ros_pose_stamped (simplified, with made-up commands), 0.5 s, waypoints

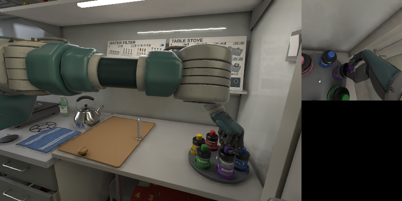R 369 -631 990, -1 0 -100, -58 -82 0, 16, tips 15 30 124, 24 61 125, 6 61 125, -10 43 56, -22 42 51. Base. Camera -174 -502 1303, 92 29 -27, 31 -95 0
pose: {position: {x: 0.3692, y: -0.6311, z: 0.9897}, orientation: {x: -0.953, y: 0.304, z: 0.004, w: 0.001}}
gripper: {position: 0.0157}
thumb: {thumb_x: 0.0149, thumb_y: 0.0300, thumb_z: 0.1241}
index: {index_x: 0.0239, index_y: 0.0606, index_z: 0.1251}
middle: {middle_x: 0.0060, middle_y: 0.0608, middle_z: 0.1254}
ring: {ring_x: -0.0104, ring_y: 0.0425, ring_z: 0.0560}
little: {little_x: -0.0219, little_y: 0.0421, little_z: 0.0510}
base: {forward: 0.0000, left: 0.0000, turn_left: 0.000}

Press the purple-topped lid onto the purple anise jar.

pose: {position: {x: 0.3688, y: -0.6337, z: 0.9651}, orientation: {x: -0.953, y: 0.304, z: 0.004, w: 0.001}}
gripper: {position: 0.0005}
thumb: {thumb_x: 0.0155, thumb_y: 0.0491, thumb_z: 0.1181}
index: {index_x: 0.0219, index_y: 0.0522, index_z: 0.1224}
middle: {middle_x: 0.0054, middle_y: 0.0501, middle_z: 0.1208}
ring: {ring_x: -0.0106, ring_y: 0.0427, ring_z: 0.0557}
little: {little_x: -0.0216, little_y: 0.0420, little_z: 0.0509}
base: {forward: 0.0000, left: -0.0001, turn_left: 0.000}
